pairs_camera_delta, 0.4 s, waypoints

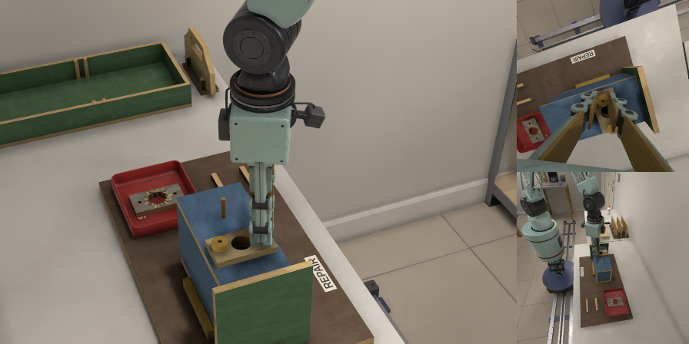R 6 82 1331, 0 78 62, -8 62 -78, 24. Camera 1094, 0 -78 -62

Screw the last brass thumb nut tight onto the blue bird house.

position x=+1 y=+0 z=-1 rotation rx=-0.4 ry=+29.9 rz=+23.9 grip=-14
